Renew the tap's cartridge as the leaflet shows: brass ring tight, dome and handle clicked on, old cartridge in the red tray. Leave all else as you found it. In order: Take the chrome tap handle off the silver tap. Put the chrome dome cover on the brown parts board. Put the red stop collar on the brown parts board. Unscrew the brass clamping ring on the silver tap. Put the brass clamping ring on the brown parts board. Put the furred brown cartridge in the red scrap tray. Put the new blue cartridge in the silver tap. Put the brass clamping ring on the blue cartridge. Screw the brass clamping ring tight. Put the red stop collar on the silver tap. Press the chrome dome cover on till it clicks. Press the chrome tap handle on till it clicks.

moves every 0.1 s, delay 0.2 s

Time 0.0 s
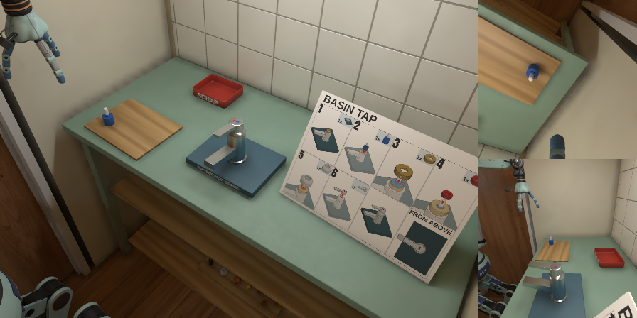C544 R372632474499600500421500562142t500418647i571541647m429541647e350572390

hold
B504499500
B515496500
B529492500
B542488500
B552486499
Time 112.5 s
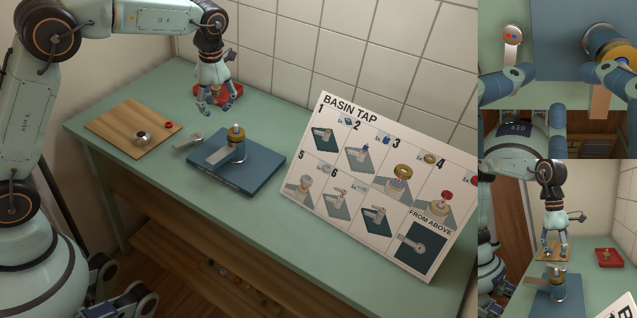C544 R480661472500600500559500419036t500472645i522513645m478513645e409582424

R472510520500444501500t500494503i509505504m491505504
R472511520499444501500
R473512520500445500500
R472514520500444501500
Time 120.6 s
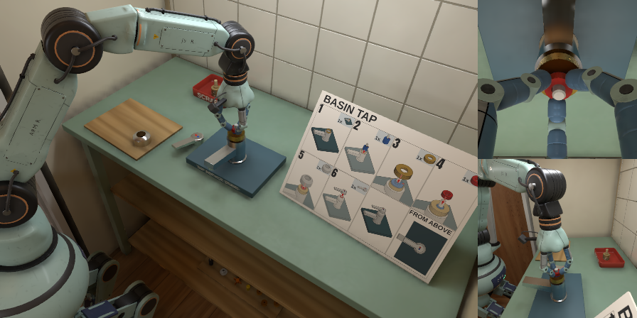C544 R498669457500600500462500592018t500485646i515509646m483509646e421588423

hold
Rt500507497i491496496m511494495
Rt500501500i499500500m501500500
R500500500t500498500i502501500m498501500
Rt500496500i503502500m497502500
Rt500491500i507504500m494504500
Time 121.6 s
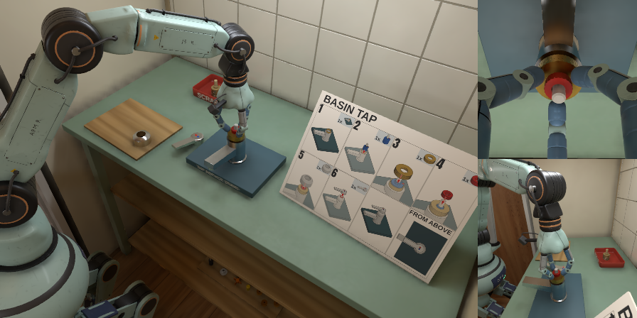C544 R498669457500600500462500592036t500475647i522513646m476513646e420588423

R500491500m499501500
R500484500i502501500
R500479500m499500500
R492480503t500489500i510506500m490505500
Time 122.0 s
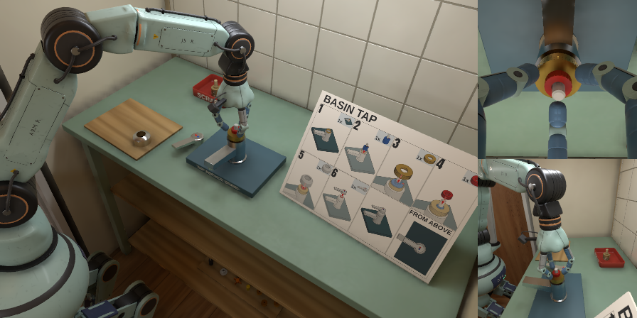C544 R498667457500600500462500592040t500472647i524514646m476514646e420587422

R479485507t500486500i513508500m487507500
R464491511
R453499514
R449506515t500498500
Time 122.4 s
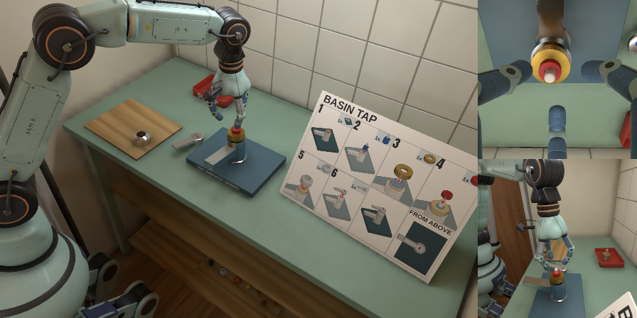C544 R492659459500600500462500592061t500461647i533519647m467519647e412582421

R447509516i501500500
R448511516
R449513516
R449516516
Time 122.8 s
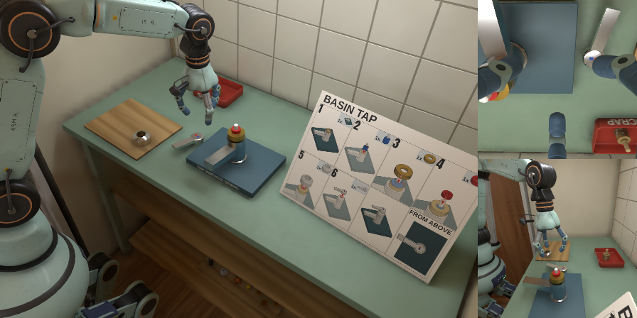C544 R470662466501600500462501592070t500458647i537522647m463521647e399576418

R449518515
R451519514
R452521515
R453526515
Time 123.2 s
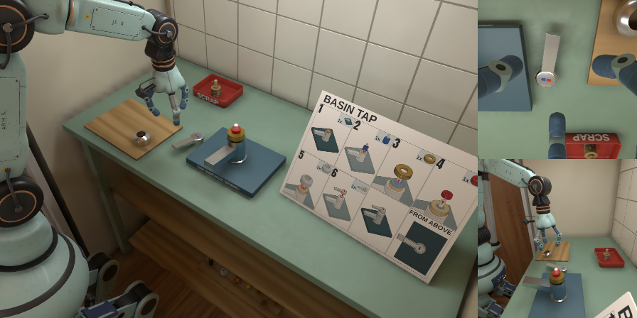C544 R448669473501600499462501592070t500458647i537521647m463521647e390573415

R458530513
R468529509
R482525505
R492518503501500501500
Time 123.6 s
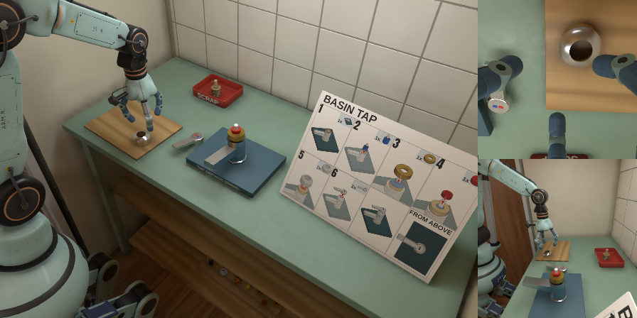C544 R429681479501600499462501592070t500457647i537521647m463521647e389573417

R498508501
hold
hold
hold
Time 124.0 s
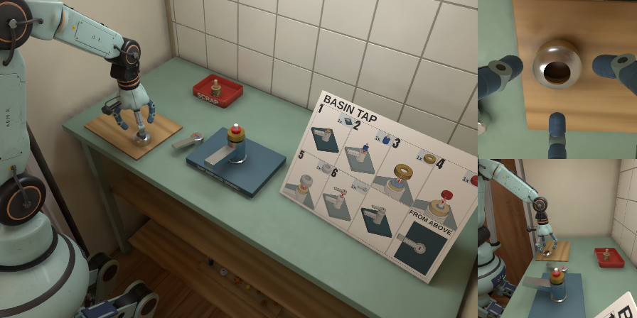C544 R425687480500600500462500592070t500457647i537521647m463521647e390574419

R500508501
R500516501
R500521500
R500521500
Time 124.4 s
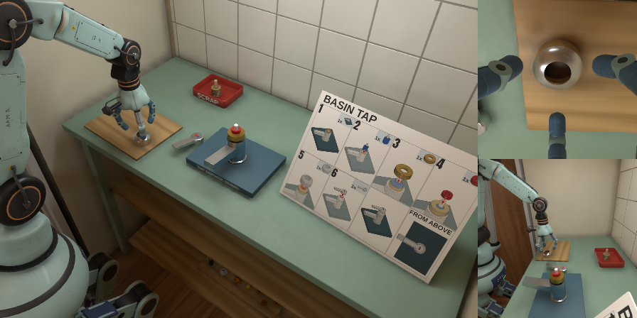C544 R425689481500600500462500592070t500457647i537521647m463521647e391574421

R500515499
R500508500
hold
hold
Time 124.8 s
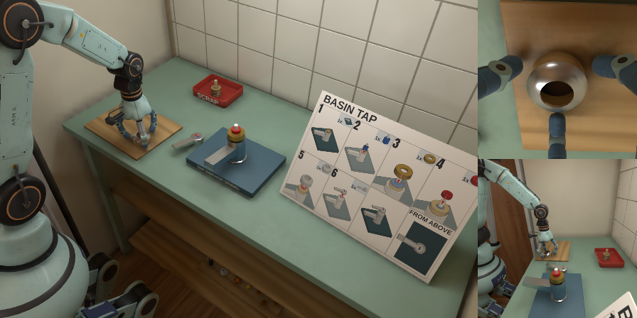C544 R425697481500600500462500592070t500457647i537521647m463521647e393576424

Rt500505500i496498500m504498500
hold
Rt500505500i496498500m504498500
Rt500505500i496498500m504498500
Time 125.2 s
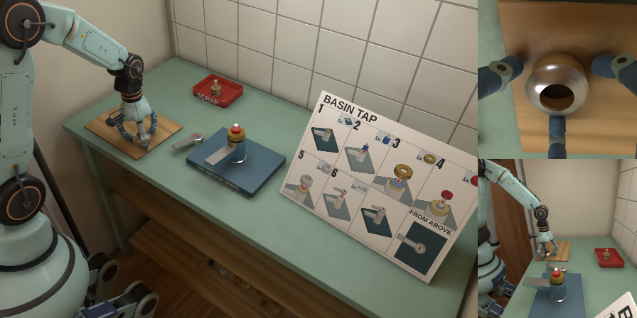C544 R425697481500600500462500592064t500461647i535520647m465520647e393576424

Rt500506500i496498500m504497500
Rt500506500i496498500m504497500
Rt500506500i496497500m504497500
Rt500506500i496497500m504498500
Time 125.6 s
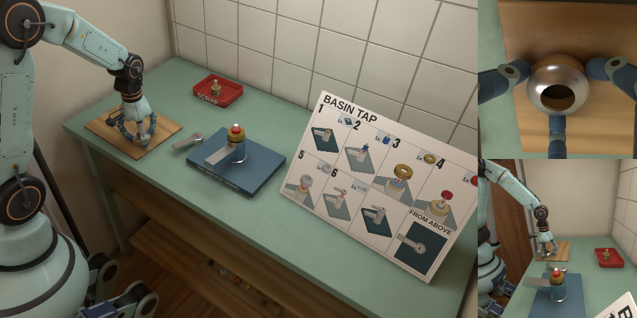C544 R425697481500600500462500592054t500467647i531518647m469518647e393576424

Rt500506498i493496498m508496498
Rt500519492i477487490m523487490
Rt500530485i464479478m536479478
Rt500532483i460477474m539477474
R500499500i461476475
R500494500m538478476
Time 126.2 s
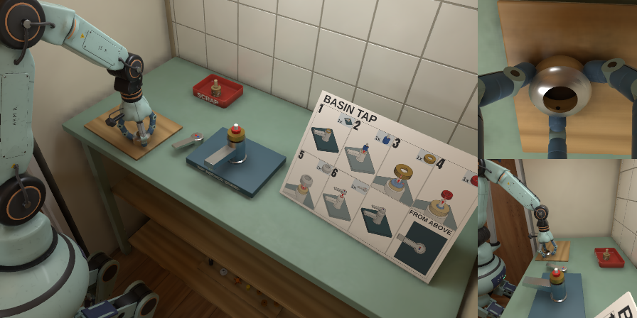C544 R425697481500600500462500592048t500471646i529518646m472516646e393576424

R500487500
R500479500
R502472499
R511465497
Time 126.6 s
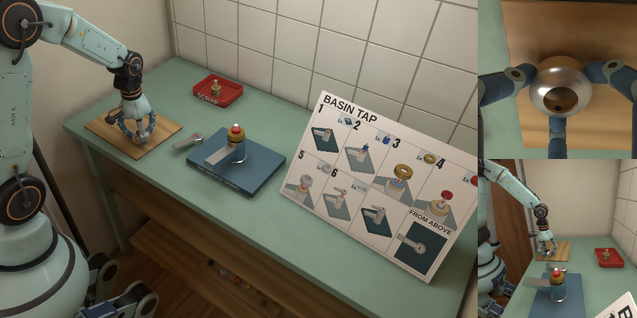C544 R425693481500600500462500592047t500471646i528518646m472517646e391575421

R523461494
R534464490
R542470487
R546476487
